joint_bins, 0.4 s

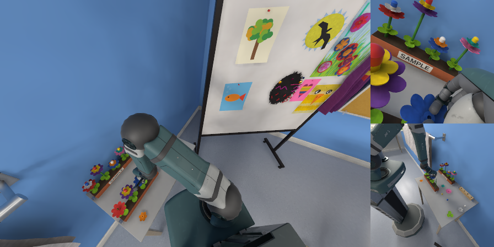R joints -46 46 129 -30 19, 353 335 141, -16 12 -98, 86 50 -8, 4, tips 18 33 106, 19 59 108, 7 45 64. Torso joints 811. Base. Camera 15 148 962, 64 -21 -74, -32 -95 0

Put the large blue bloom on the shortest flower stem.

128 138 124 122 128 0 128 128 128 128 128 127 128 128 128 128 128 128 128
